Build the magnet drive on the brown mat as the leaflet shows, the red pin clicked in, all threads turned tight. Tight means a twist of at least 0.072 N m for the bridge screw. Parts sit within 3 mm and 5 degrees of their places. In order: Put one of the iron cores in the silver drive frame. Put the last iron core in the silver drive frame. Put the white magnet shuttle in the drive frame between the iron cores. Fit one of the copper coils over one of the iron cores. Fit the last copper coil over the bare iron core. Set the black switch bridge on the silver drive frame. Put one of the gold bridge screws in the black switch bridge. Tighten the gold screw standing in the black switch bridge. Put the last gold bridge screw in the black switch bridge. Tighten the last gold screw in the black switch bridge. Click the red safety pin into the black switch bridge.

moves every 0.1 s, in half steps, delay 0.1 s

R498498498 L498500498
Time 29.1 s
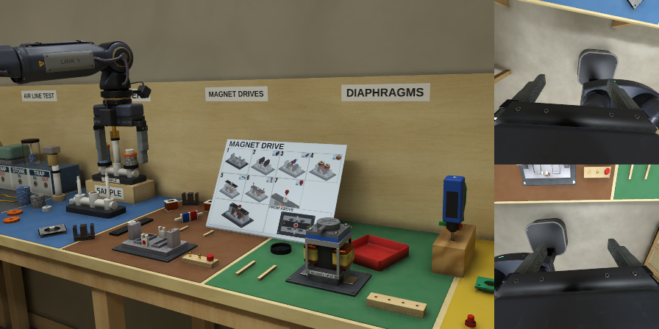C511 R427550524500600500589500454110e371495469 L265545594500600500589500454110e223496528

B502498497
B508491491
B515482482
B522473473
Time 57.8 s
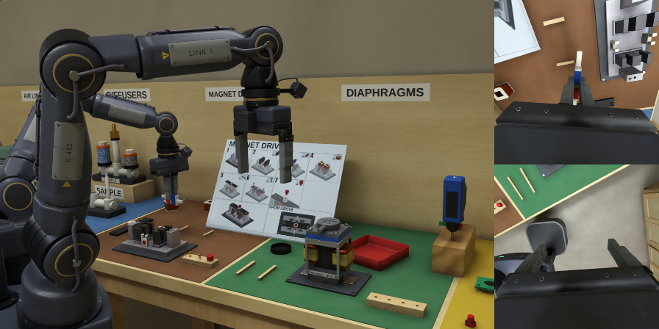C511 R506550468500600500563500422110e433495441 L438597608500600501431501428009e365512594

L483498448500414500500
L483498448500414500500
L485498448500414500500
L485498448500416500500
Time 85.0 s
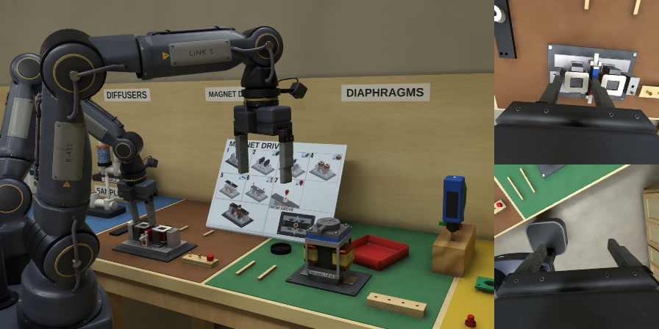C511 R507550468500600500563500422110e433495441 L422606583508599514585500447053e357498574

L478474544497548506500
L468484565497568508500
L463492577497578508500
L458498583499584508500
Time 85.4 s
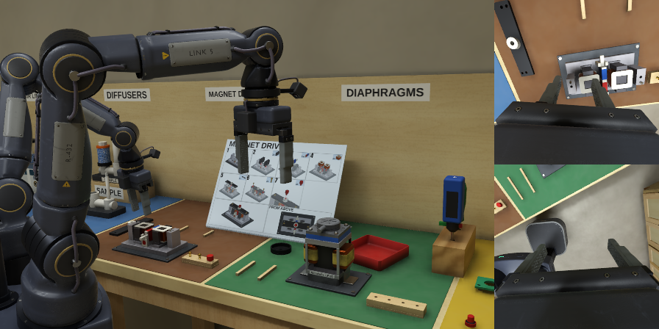C511 R506550468500600500563500422110e433495441 L418600592508599510565502424053e349498574

L458500583499586508497
L458500583499586510500
L458500583499586510500
L461504579499584510500
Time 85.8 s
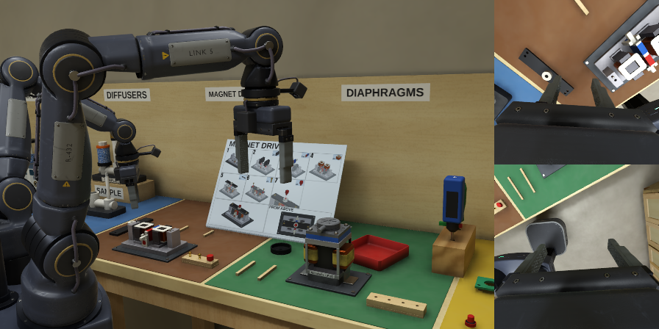C511 R506550468500600500563500422110e433495441 L411600608507600504515503401053e346500579

L463510571499582510500e498524540
L471530552499560506500
L481556530500528502500
L493562511
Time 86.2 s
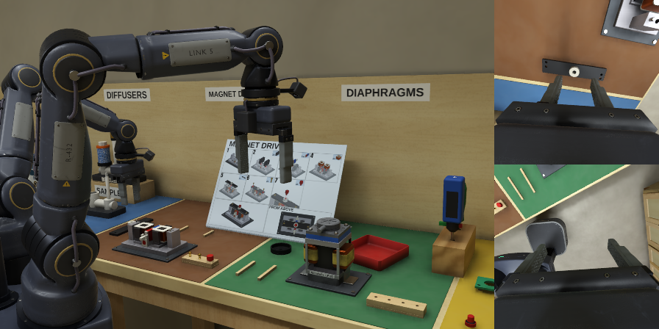C511 R506550468500600500563500422110e433495441 L402604626501600500452500412050e346505588

L498554502
L498530500
L498510500
hold
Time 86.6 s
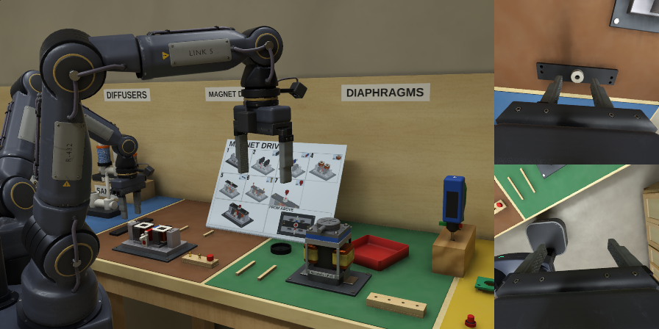C511 R506550468500600500563500422110e433495441 L401615627501600500450500414050e348509593

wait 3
L498498498
hold
L500498498
hold
hold
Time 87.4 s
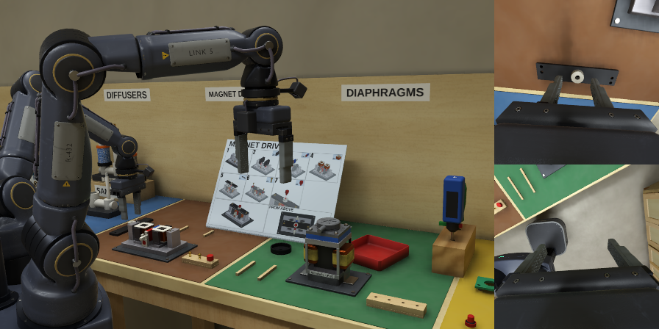C511 R506550468500600500563500422110e433495441 L401615627501600500450500413050e348509593

L498502498500500500488
L496514496
L496526496
L498530498
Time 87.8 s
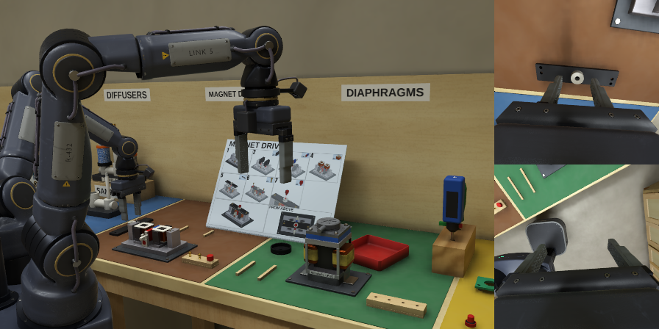C511 R506550468500600500563500422110e433495441 L401616627501600500450500414050e349509593

L498526500
L498514498
L498502498502500500500
hold
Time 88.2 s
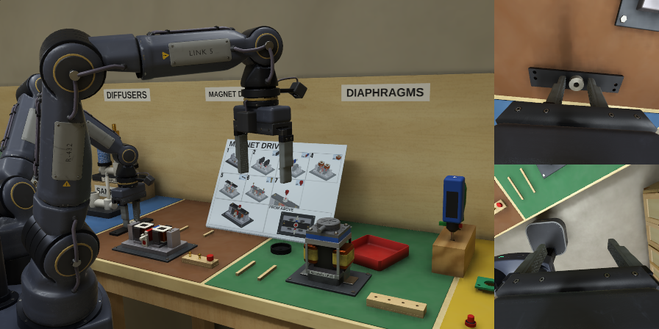C511 R506550468500600500563500422110e433495441 L401622627501600500450500414038e351512596

L498498500500500500462
hold
hold
hold
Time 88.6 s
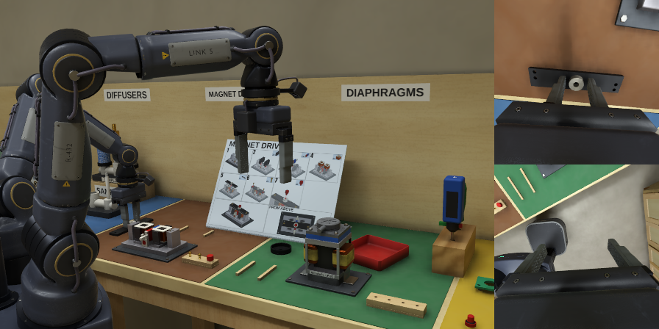C511 R506550468500600500563500422110e433495441 L401622627500600500450500414038e351511595

hold
hold
hold
hold
L498474498
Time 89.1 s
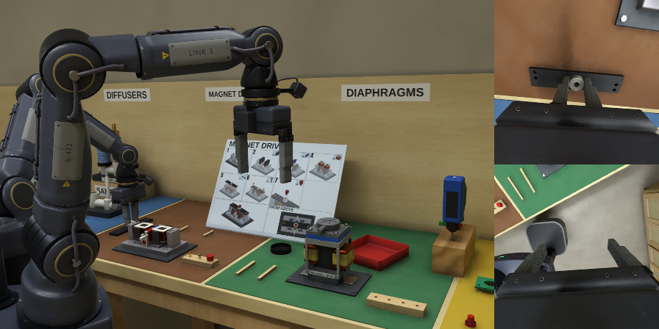C511 R506550468500600500563500422110e433495441 L401622627500600500450500414025e351511595

L498444498
L500418500
L502406496500498500500
L514416473500478500500
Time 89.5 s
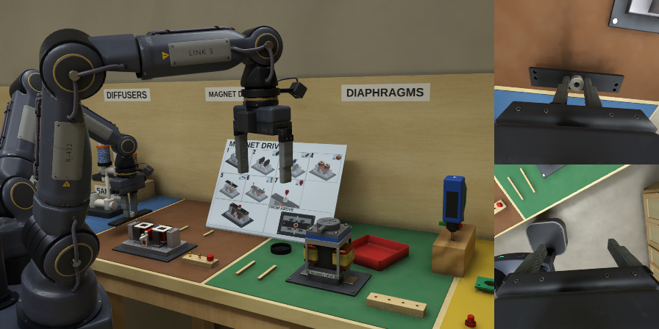C511 R506550468500600500563500422110e433495441 L401611627500600501450501413025e347507591

L527440448500456500500
L539468427500436500500
L548490412498422500500
L553498404498414500500
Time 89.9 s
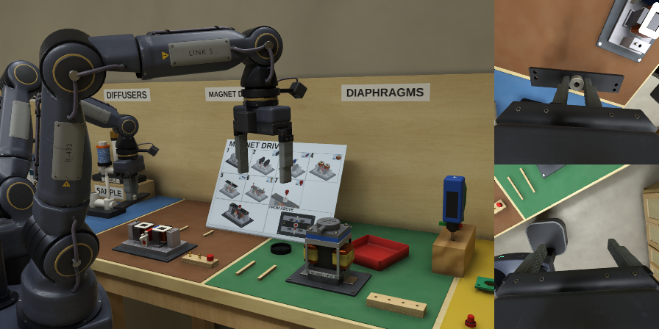C511 R506550468500600500563500422110e433495441 L407598617500600501478501402025e346502582

L553498404500412500500
L550500408500414500500
L550500408498416498500
L550500408498418498500
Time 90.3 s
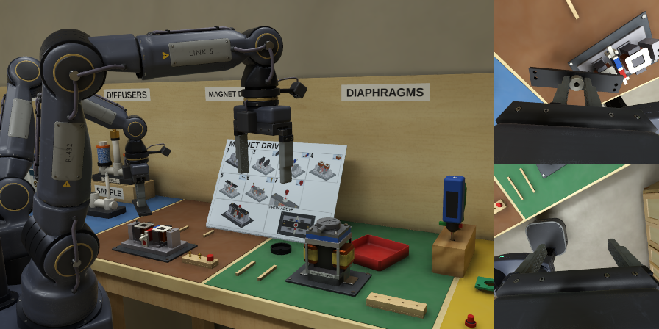C511 R506550468500600500563500422110e433495441 L418598596500600501541501409025e353500579

L546502418500428500500
L531512441500446500500
L515516469498466500500
L503510488498484498500
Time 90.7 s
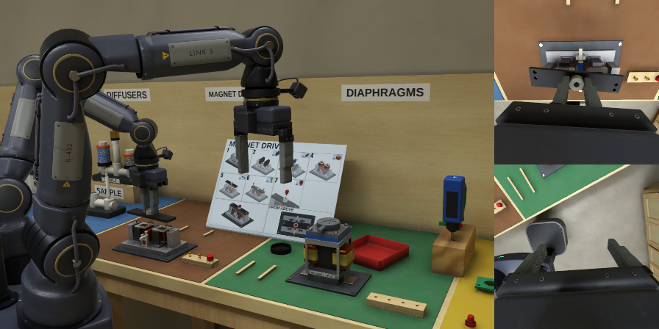C511 R507550468500600500563500422110e433495441 L428599579499600501582501442025e362499575

L500502498
L498500500
hold
hold
hold
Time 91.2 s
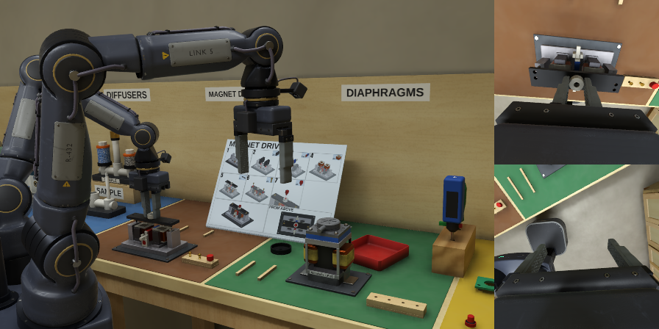C511 R506550468500600500563500422110e433495441 L429601577500600500585500448025e363499575

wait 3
L496502502
L496506502
L498508500
L498510500
L498510500
